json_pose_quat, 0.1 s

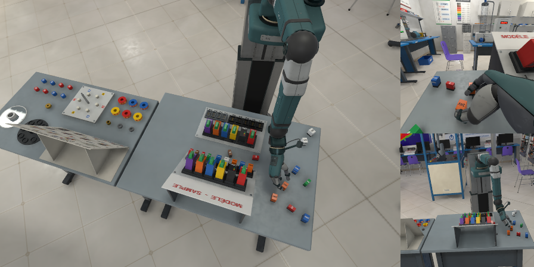R 655 92 51, 37 52 -77, 82 -57 0, 24, tips 15 20 124, 15 74 126, 6 43 74. Base. Camera 1026 -186 1044, -51 -10 -86, -11 99 -5
{"arm": {"position": [0.655, 0.092, 0.051], "rotation": [0.157, -0.834, -0.435, -0.301], "gripper": 0.024, "thumb": [0.015, 0.020, 0.124], "index": [0.015, 0.074, 0.126], "middle": [0.006, 0.043, 0.074]}, "base": [0.000, 0.000, 0.000]}

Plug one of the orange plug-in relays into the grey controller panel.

{"arm": {"position": [0.656, 0.092, 0.049], "rotation": [0.155, -0.834, -0.437, -0.299], "gripper": 0.022, "thumb": [0.015, 0.022, 0.124], "index": [0.015, 0.071, 0.125], "middle": [0.006, 0.044, 0.075]}}
